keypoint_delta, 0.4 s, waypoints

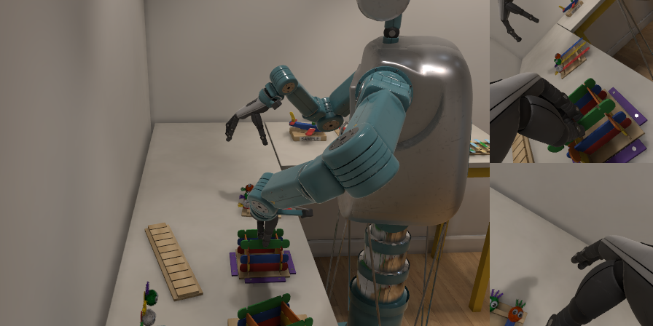R 18 556 1464, 0 100 0, -96 0 28, 96, tips 15 -12 123, 21 106 124, 4 106 125. L 63 650 1032, 0 100 8, 9 8 -99, 0, tips 15 -40 124, 23 -53 126, 6 -54 126. Base. Camera 1508, 1 40 92, 100 -2 0

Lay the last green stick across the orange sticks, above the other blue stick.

R500500500 L500511498498499505497498505t501489496i499506498m500505498
